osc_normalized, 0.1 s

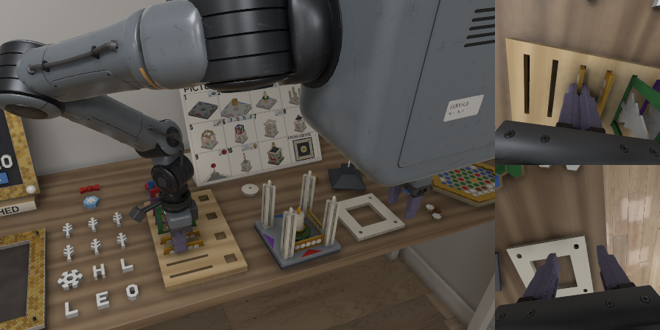R 240 -289 66, 0 0 -100, -100 1 0, 56. L 350 268 36, 1 0 -100, 100 -5 1, 5. Base. Camera -377 420 749, 76 -34 -55, -40 -92 2

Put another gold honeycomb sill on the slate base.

[0.000, 0.000, 0.000, 0.000, 0.000, 0.000, -0.19, 0.000, -0.005, 0.057, 0.000, 0.000, 0.000, 1.00, 0.000, 0.000, 0.000]
